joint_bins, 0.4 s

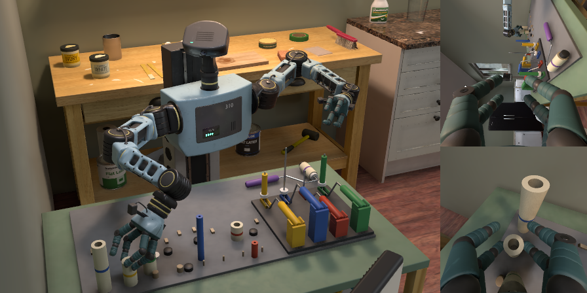R joints 107 53 -107 66 -129 90 -1, 592 -570 92, 16 -75 -65, -98 -22 0, 42, tips 19 -29 131, 19 29 131, -19 22 130, -19 -22 131. L joints 72 123 -79 124 10 59 81, 363 309 177, 49 -87 -1, -2 0 -100, 34, tips 18 26 131, 19 -25 130, -19 -25 131, -19 25 131. Torso joints 510. Base. Camera 1610 -910 950, -76 46 -46, 53 85 -1

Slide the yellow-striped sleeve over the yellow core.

133 126 130 125 129 132 122 94 128 128 128 128 128 128 128 125 127 128 131 127 128 128 128 128 128 128 128 80 128 128 128 128 128 128 128 128 128 128 128 128 128 128 128 128
